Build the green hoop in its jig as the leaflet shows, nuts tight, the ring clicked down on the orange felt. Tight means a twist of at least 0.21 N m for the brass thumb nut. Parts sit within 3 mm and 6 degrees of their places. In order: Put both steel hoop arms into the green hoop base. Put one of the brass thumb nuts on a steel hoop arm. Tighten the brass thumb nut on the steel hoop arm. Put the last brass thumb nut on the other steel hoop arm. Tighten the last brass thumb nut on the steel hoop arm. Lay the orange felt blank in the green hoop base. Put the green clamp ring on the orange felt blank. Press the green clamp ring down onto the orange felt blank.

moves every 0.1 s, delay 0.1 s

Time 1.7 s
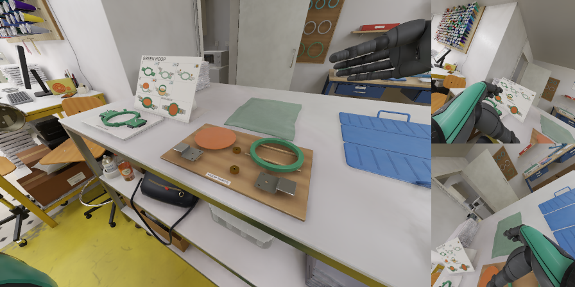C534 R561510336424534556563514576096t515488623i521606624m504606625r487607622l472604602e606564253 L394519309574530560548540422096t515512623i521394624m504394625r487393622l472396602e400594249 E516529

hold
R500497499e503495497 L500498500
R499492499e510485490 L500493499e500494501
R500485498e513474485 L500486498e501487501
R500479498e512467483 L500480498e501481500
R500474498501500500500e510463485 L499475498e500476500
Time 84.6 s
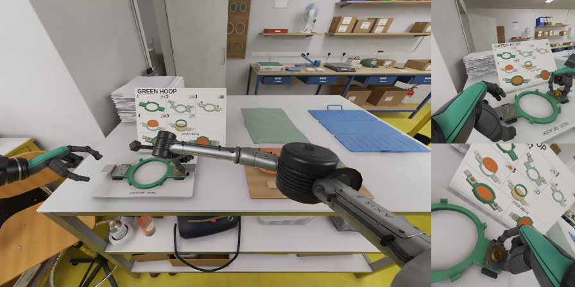C538 R465612355500600500510500599006t500532625i531561625m506545569r490541562l479540556e542556300 L398593338557579521499526403066t515494624i524413625m506413626r490459566l479461560e371534225 E500538

Rt514509499i492486495
Rt515509499i493487495
Rt516509498
Rt516511497i493486494
Rt515512495i492486493
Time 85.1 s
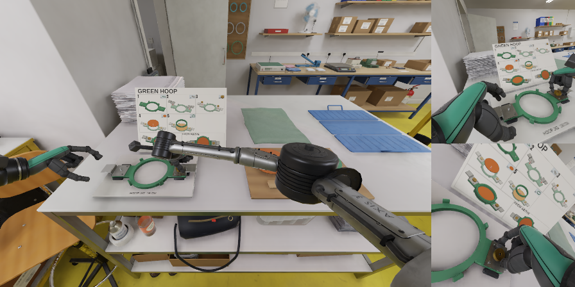C538 R465612355500600500510500600003t503534624i528560625m506545569r490541562l479540556e543556300 L398593338557579521499526403066t515494624i524413625m506413626r490459566l479461560e371534225 E500538

Rt515514495
Rt515516494i494484493
hold
Rt512519494i498483494
Rt505499499i497502500
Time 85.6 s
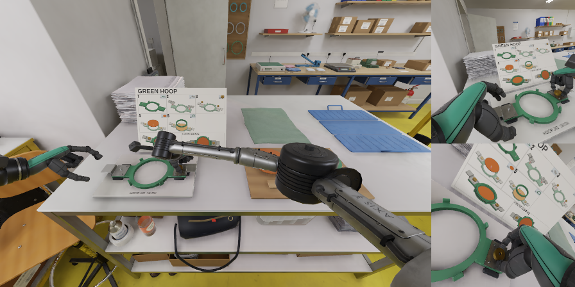C538 R465613355500600500510500600011t511528624i518563625m506545569r490541562l479540556e543556300 L398593338557579521499526403066t515494624i524413625m506413626r490459566l479461560e371534226 E500538

Rt504496499i498505500
Rt502495500i500506500
Rt496497500i504503500
Rt488501500i511499500
R501500500t484506500i516494500
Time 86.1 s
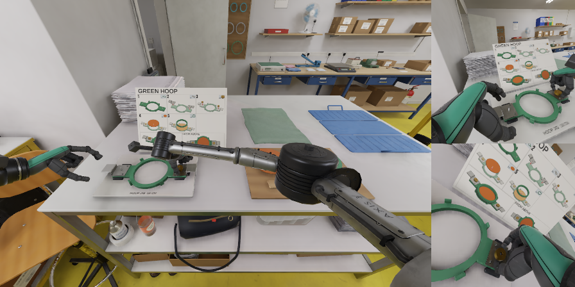C538 R465613355500600500510500600018t515524624i516569625m507545569r490541562l479540556e543556300 L398593338558579521499526403066t515494624i524413625m506413626r490459566l479461560e372534226 E500538

Rt486509500i514492500
Rt495510500i506491499
Rt506514499i497486497
Rt511518497i492481494
Rt514510498i492484495
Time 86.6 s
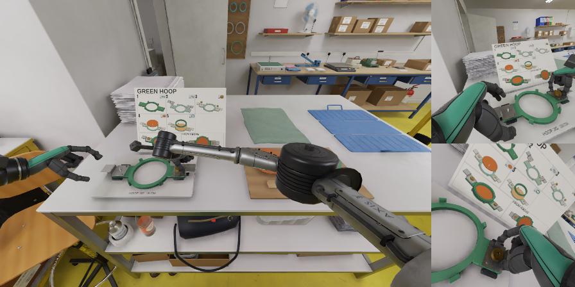C538 R465613355500600500511500599004t502534625i531562625m506545569r490541562l479540556e542556300 L398593338557579521499526403066t515494624i524413625m506413626r490459566l479461560e371534225 E500538

Ri492487495
Rt514506499
Rt514508497i492487494
Rt513510497
Rt514511495i493486493
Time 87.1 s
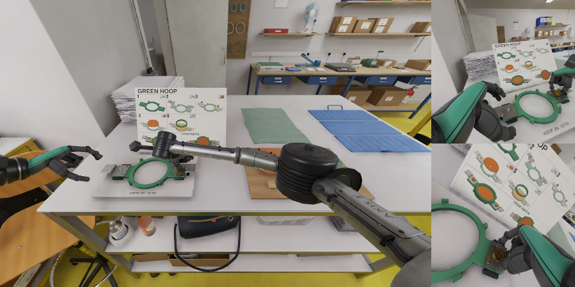C538 R465613355500600500510500599001t505536624i527560625m506545569r490541562l479540556e543556300 L398593338557579521499526403066t515494624i524413625m506413626r490459566l479461560e371534225 E500538

Ri494486494
Rt514514495i495485494
Ri497484494
Rt507497500i496502500
Rt506495500i498505500
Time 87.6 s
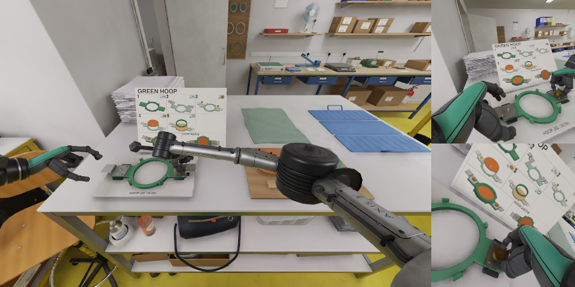C538 R465613355500600500510500600008t511530624i517563625m506545569r490541562l479540556e543557300 L398593338557579521499526403066t515494624i524413625m506413626r490459566l479461560e371534226 E500538

Rt504494500i498506500
Rt500496500i502504500
Rt491499500i508501500
Rt485504500i515496500
Rt484508500i515492500
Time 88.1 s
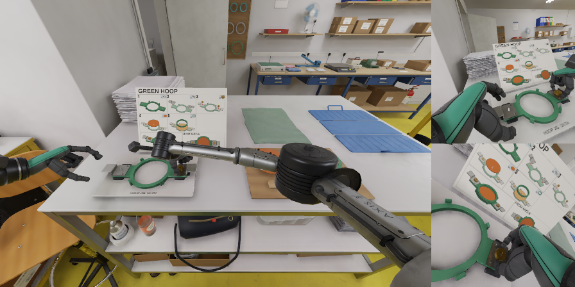C538 R465613355500600500510500600019t513523624i518569625m506545569r490541562l479540556e543557300 L398593338558579521499526403066t515494624i524413625m506413626r490459566l479461560e372534226 E500538

Rt491509500i509491500
Rt501512499i500488498
Rt510516498i494483495
Rt512517497i491480493
Rt513508499i492487495
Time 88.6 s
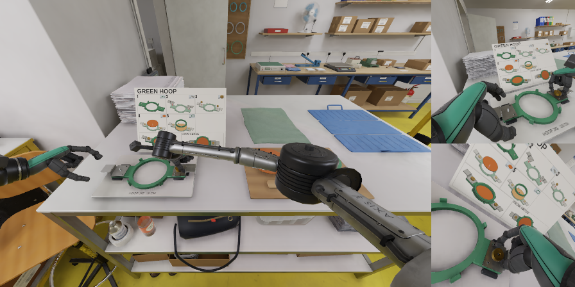C538 R465613355500600500510500599000t502536624i531559625m506545569r490541562l479540556e542556300 L398593338557579521499526403066t515494624i524413625m506413626r490459566l479461560e371534225 E500538

Rt514508499i492487495
Rt515508498i492487494
Rt516509497
Rt516511496i493486494
Rt516513495i494485493
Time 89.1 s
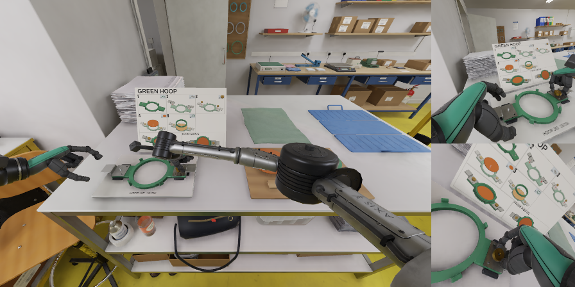C538 R465613355500600500510500599003t504535624i526561625m506545569r490541562l479540556e543556300 L398593338557579521499526403066t515494624i524413625m506413626r490459566l479461560e371534225 E500538

Ri494485494
hold
Rt513517494
Rt507497500i498504500
Rt506494500i498507500
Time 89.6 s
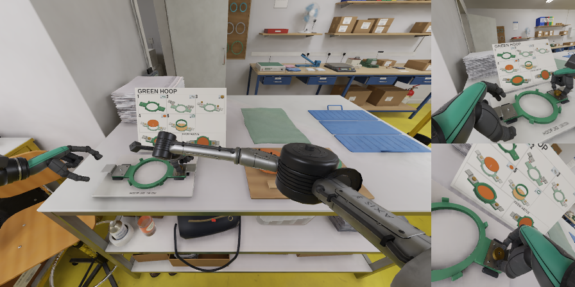C538 R465613355500600500510500600009t511530624i516563625m506545569r490541562l479540556e543557300 L398593338557579521499526403066t515494624i524413625m506413626r490459566l479461560e371534226 E500538

Rt504494500i500506500
Rt496497500i506503500
Rt488502500i513498500
Rt484507500i516493500
Rt487509500i511491500
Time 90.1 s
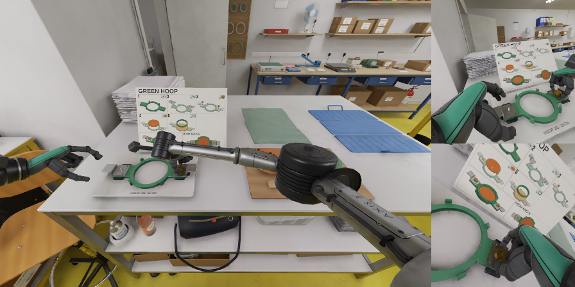C538 R465613355500600500510500600018t510524624i521569625m506545569r490541562l479540556e543557300 L398593338558579521499526403066t515494624i524413625m506413626r490459566l479461560e372534226 E500538

Rt497511500i504490499
Rt507514499i495485497
Rt511518497i491481494
Rt513509499i492486495
Rt514507499
